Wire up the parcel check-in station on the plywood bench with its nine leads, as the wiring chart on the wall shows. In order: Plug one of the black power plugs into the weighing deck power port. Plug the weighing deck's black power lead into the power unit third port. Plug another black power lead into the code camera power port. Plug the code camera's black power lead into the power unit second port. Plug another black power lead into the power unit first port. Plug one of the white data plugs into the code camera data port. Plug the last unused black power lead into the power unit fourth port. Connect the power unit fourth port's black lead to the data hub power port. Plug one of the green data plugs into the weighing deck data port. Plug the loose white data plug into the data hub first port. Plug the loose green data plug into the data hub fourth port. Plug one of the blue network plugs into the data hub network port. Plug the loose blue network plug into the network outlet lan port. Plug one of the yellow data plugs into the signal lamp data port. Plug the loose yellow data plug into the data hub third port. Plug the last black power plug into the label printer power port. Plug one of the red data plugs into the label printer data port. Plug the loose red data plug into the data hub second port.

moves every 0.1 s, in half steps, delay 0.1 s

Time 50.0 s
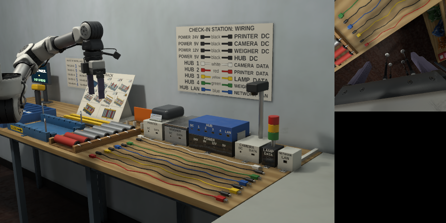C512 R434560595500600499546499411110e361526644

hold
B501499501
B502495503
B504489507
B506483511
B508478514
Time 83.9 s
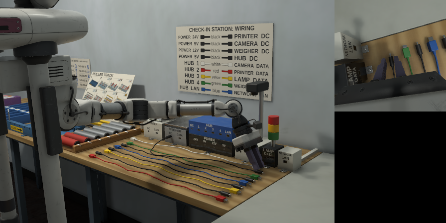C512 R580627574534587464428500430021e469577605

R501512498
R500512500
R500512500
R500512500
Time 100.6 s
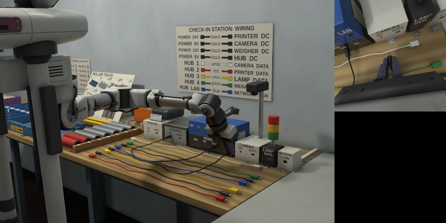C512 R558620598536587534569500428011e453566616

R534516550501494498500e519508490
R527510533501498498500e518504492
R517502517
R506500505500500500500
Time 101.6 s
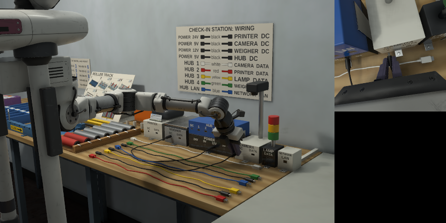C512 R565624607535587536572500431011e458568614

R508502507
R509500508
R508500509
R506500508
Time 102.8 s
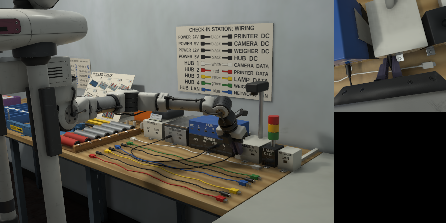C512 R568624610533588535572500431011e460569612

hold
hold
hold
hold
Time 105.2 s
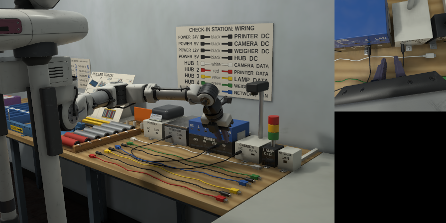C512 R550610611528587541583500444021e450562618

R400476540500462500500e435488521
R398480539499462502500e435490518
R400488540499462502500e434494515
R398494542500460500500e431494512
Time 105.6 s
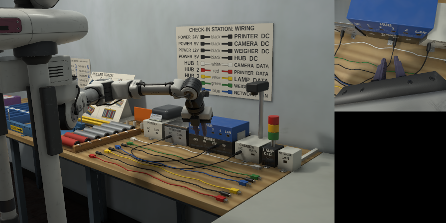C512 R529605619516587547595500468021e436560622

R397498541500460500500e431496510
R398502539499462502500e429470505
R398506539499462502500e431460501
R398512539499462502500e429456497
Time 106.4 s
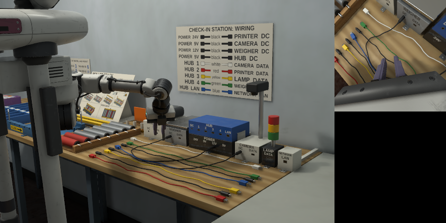C512 R489608635491587549598499519021e405551623

R399518538500462500500e433470482
R398518536500462500500e436488482
R401518536500464500500e436504482
R401518536500464500500e440508480
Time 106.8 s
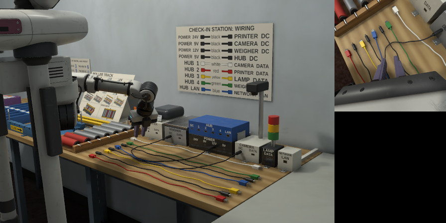C512 R465612644476587544587500549021e391548620

R403520536499464502500e443510480
R409524538499468502500e446514480
R421532537500476500500e453514481
R435538536502484501500
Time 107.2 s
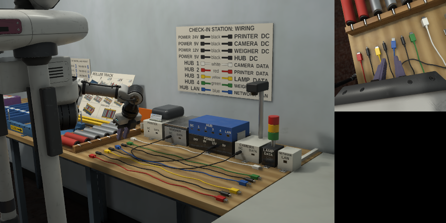C512 R445617652466587536573500568021e378550616

R453538533
R467536530500498500500
R479526519
R489514509
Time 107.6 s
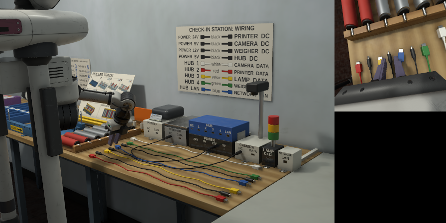C512 R437624658464587534569500572021e372554613

hold
hold
hold
R500502500
R500506497
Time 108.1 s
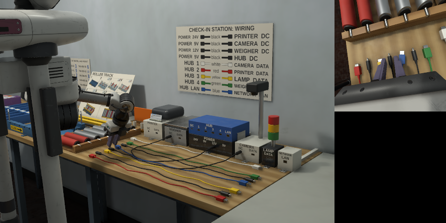C512 R435626659464587535569500572021e371555613

R500510497
R500512497500502500500
R500512497
R500512497
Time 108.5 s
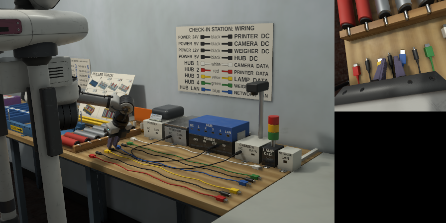C512 R435628659464587535570500571021e371556613

R500512500
R500512500
R500512500
R500512500e506500502
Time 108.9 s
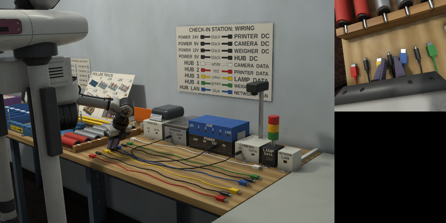C512 R435630659464587535570500571021e371557613

R500510500
R500500500
hold
hold
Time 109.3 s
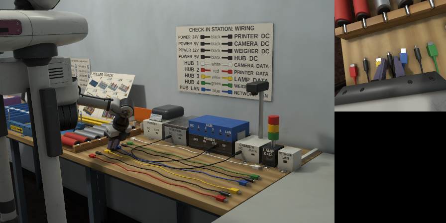C512 R435631659464587535570500571021e371557613

hold
hold
hold
R500500500500500500479
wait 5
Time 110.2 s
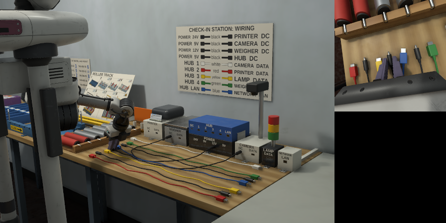C512 R435631659464587535570500571012e371557613

R501490498
R505466497
R518444492500506500500
R537440484500516500500
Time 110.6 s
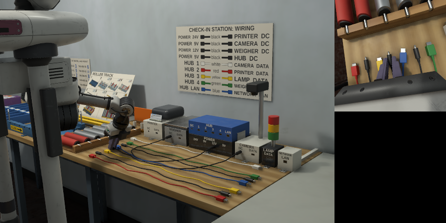C512 R436628658465587535570500571011e371556613

R557450480500526500500
R569472478500534500500
R573488476500538500500
R574494479500538500500e532492515
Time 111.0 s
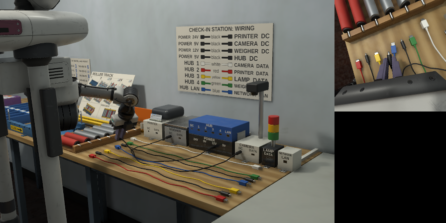C512 R444618655470587540579500561011e375552614

R574494479500538500500e535490514
R574496479500538500500e534490513
R573496476500538500500
R573496476500538500500
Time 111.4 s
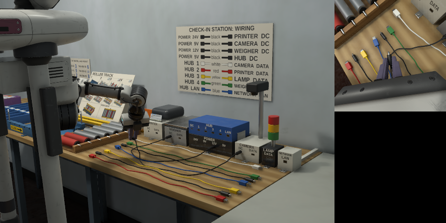C512 R460617650482587547593500537011e382550618

R573498476500538500500
R575500477500538500500e535500511
R575500477500538500500e538500511
R572500477498538499500e535500509
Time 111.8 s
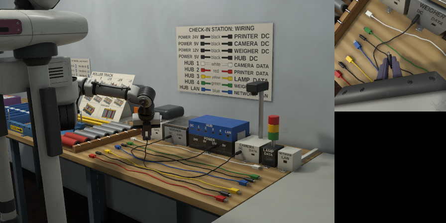C512 R477616644497586550600501506011e390550620

R573504476498538499500e535504509
R573506476500538500500e535504509
R573508476500538500500e538508508
R573510476500538500500e535514509
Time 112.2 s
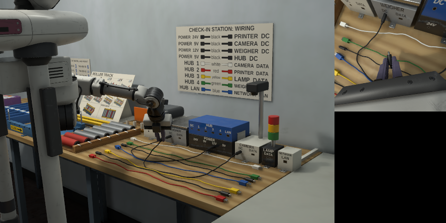C512 R493617639510587549598501478011e398551622

R573514476501538498500e536516507
R573518473498538499500e537512506
R573518476500538500500e540514505
R577516481500538500500e547514503
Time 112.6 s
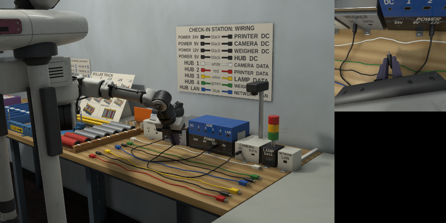C512 R507619635522587545589500455011e406553624

R577518493500532500500e544516504
R572518511498524499500e547516501
R560514525501514498500
R544510532501506498500
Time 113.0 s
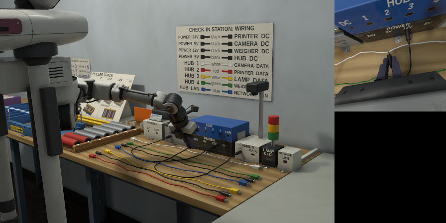C512 R525623633533587537574500433011e416556624

R529504528
R514502517
R505502507500500500500
hold
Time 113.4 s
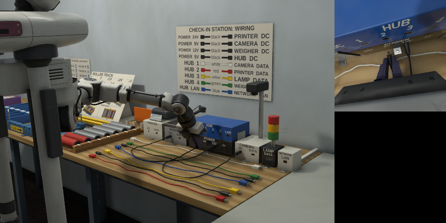C512 R531625638535587536572500431011e422559624

R500500500
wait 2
R502500501
R505500504
R509500505
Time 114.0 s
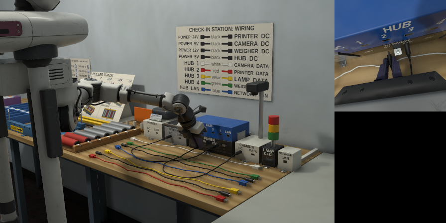C512 R532625638534587536572500431011e422559624

R509500505
R509500508
R508500509
R508500509
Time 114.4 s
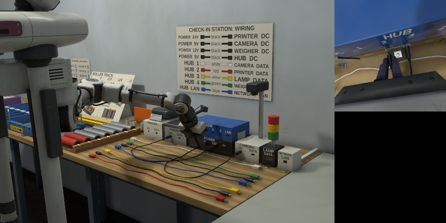C512 R533625640534587536572500431011e423559624

R509500511
R511500512
R512500513
R515500516
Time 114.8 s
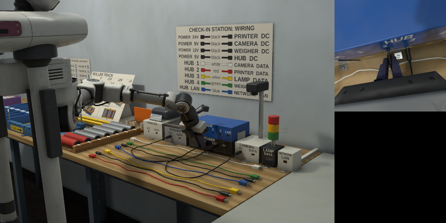C512 R534625641534587535572500431011e425560624

R515500516
R515500516
R502502501500500500500
R502502501503500497500
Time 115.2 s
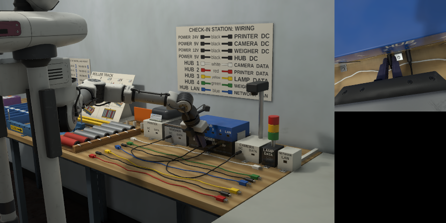C512 R535625641533588534572500431011e426560624

hold
hold
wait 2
R502500501503500497500
R500500500
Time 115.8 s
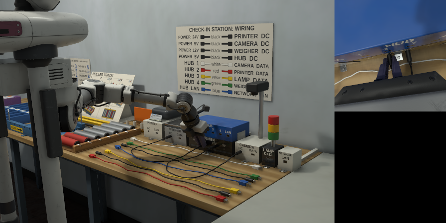C512 R535625641534587535573500431011e425560624

hold
hold
R498500499500500500510
hold
hold
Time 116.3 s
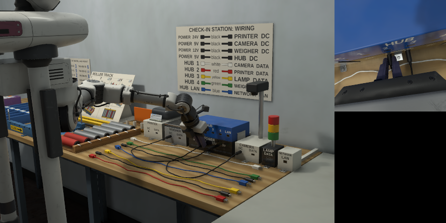C512 R535625641535586536573500431011e425561624

hold
R500500500
hold
R497488495
R486466485
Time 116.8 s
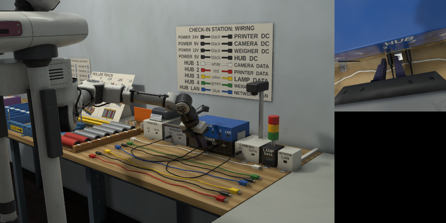C512 R535625641535586536573500431021e425561624

R482448469500506500500e479466500
R486442451499516502500e477460499
R498446438499526502500
R510458433500534500500
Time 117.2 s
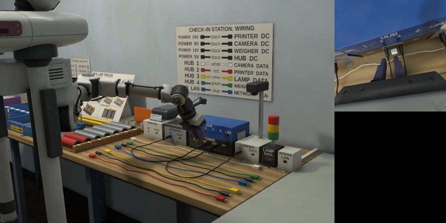C512 R532614633537587533567500426021e421555624

R520468430500538500500
R522474432500538500500e507488498
R522478432499538502500
R523484433499540502500
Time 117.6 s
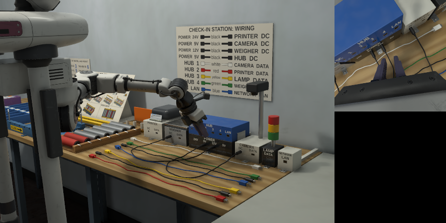C512 R535608620544587524548500412021e420552624

R525490434500540500500
R523496436500538500500
R525502437498538499500e523508498
R528504437498540499500
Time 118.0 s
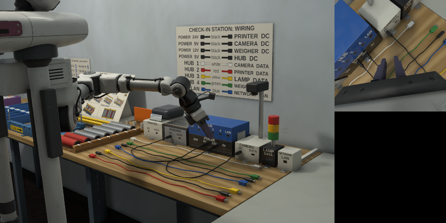C512 R540606605549587509518500402021e423553624

R526508438500538500500
R526510438500538500500
R528512440500538500500
R528516440500540500500e536520494
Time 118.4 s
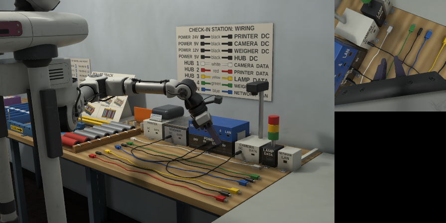C512 R546607591550587495489500401021e429556623

R527518441500540500500e538518493
R527518441499538502500e542524491
R528516443499538502500
R528518440500538500500
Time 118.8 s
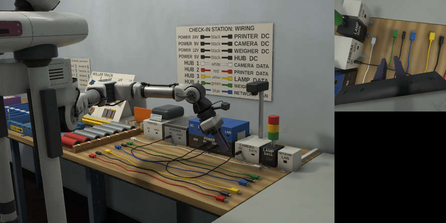C512 R552611579546587481461500408021e438560621

R529522438500538500500e548524483
R532528435500538500500e555522479
R538534438500532500500e559524474
R539540442500524500500e559526471
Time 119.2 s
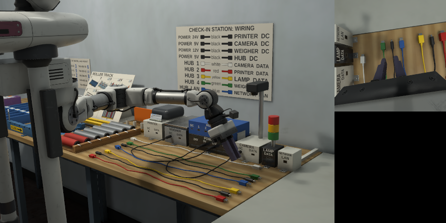C512 R557615567539587470440500420021e449565618

R538542453498514499500e549526474
R531540466
R521528479
R509512489
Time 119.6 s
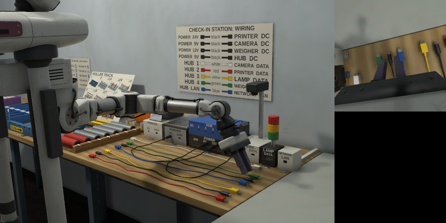C512 R566624556536587465431499428021e460571612

hold
R502500501
hold
hold
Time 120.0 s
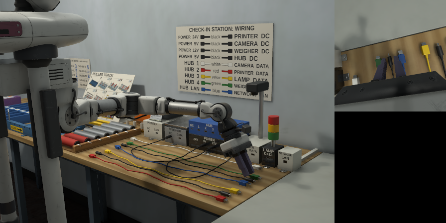C512 R567625556536586465431500428021e461572611

hold
R499502502500502500500
R500504503
R502508504502502501500
R500508503502504501500
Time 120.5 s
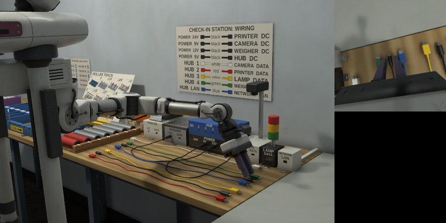C512 R567626556536586465430500428021e461572611

R502508501
R502510501
R500512500
R500512500
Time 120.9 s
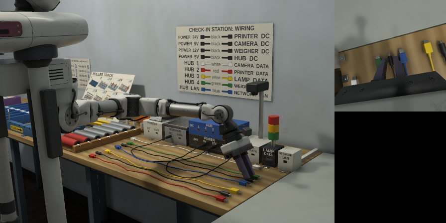C512 R567627556535587465429500429021e462573611

R500512500
R500512500
R500512500
R500512500
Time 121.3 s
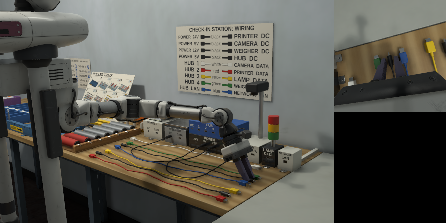C512 R567630556535587465429500429021e462575610

R498512499
R500500500
hold
hold
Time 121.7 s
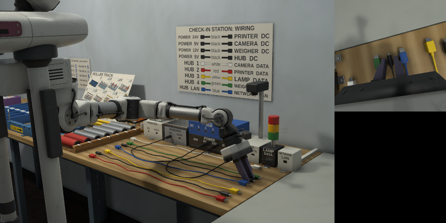C512 R567631557535587465429500429021e462575610

hold
hold
hold
R500500500500500500479
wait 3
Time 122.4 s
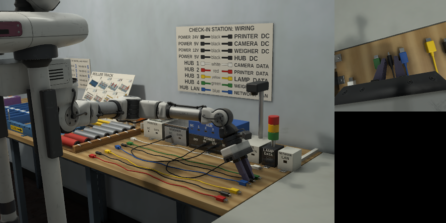C512 R567631556535587465429500429017e462575610

hold
hold
R498486499
R500460500
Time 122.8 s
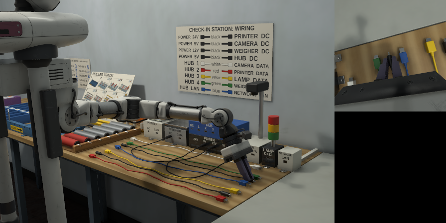C512 R567631556535587465429500429011e462575610

R499436504498496499500
R497422510498488499500e487452512
R496426517501478498500e483446514
R495438525500470500500
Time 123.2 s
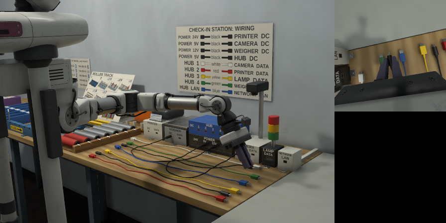C512 R566617558538586467433500425011e460569612

R494454529500464500500
R494464532500462500500
R494472529500462500500
R492476530500462500500e479466509
